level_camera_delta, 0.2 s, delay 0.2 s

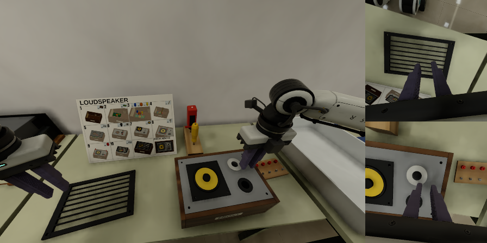R 223 381 232, 0 100 0, 99 0 14, 20. L -349 357 141, 0 100 0, -86 0 -50, 24. Base. Camera 1307, 0 63 77, 100 0 0

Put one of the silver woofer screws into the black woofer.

R588517522500501500500 L500500500500500500500 B500500500
